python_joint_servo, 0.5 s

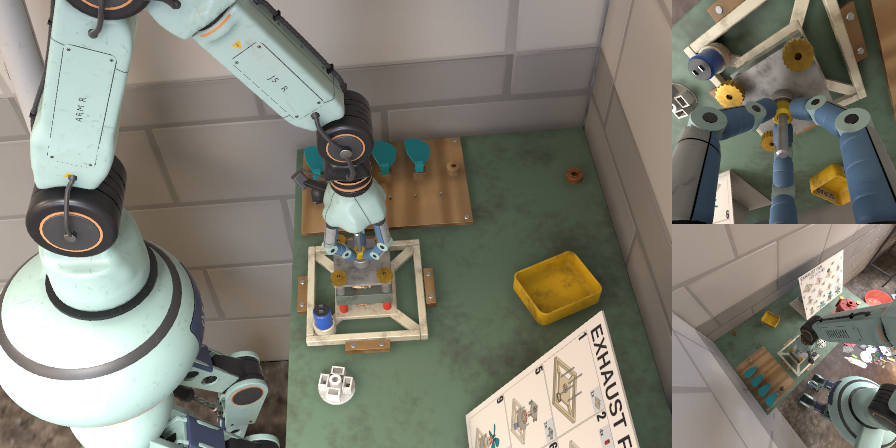R joints 11 11 129 2 32 -28, 340 -68 110, 0 0 -100, 97 26 0, 12, tips 0 -15 146, 12 7 146, -12 6 146. Torso joints 275. Base. Camera 215 -779 1035, 8 64 -77, 96 -25 -10
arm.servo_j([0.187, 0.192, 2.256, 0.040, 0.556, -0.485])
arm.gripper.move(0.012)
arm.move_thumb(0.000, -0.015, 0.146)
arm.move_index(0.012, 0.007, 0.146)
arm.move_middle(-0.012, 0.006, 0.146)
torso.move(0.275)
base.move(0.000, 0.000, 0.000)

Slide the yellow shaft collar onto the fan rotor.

arm.servo_j([0.187, 0.190, 2.255, 0.040, 0.559, -0.484])
arm.gripper.move(0.026)
arm.move_thumb(0.000, -0.023, 0.146)
arm.move_index(0.019, 0.011, 0.146)
arm.move_middle(-0.019, 0.010, 0.146)
